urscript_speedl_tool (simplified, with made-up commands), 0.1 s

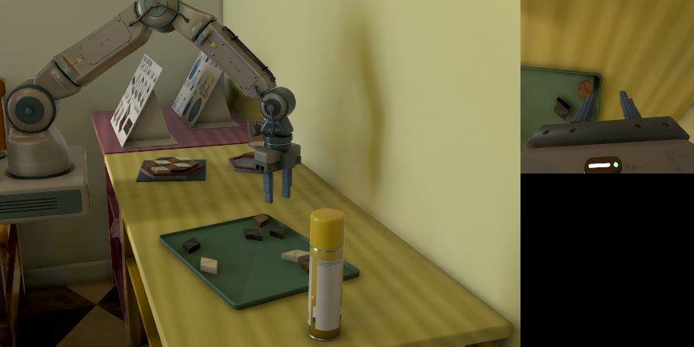R 42 526 1512, 1 100 1, 76 -1 66, 45. Base. Camera 592, 0 30 95, 100 0 0

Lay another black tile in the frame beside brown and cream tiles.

speedl(in_tool([-0.145, -0.139, 0.024, -0.02, 0.02, -0.23]), a=5)
rq_move(150)
set_base([0.000, 0.000, 0.00])
